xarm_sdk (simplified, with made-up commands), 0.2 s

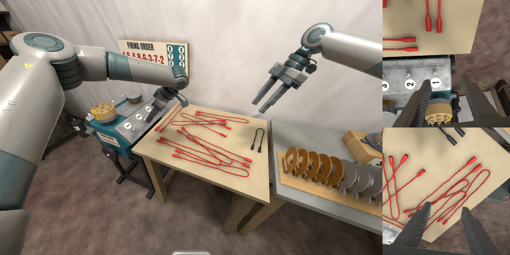R 626 -292 286, -2 41 -91, -100 -7 0, 56. L 683 198 191, 15 58 -80, -97 25 0, 56. Base. Head 0 40. Camera 141 -2 576, 76 0 -65, 0 -100 0
right.set_servo_cartesian([625.9, -291.8, 285.9, -179.8, 24.2, -86.1])
right.set_gripper_position(373)
left.set_servo_cartesian([683.4, 198.2, 190.8, -179.9, 37.2, -104.7])
left.set_gripper_position(372)
base.move(0.0, 0.0, 0.0)
head.move(-0.1, 40.1)

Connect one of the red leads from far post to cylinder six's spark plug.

right.set_servo_cartesian([639.3, -289.2, 274.9, -179.9, 33.8, -103.9])
left.set_servo_cartesian([695.7, 188.1, 122.6, -180.0, 43.9, -113.7])
head.move(0.0, 40.0)
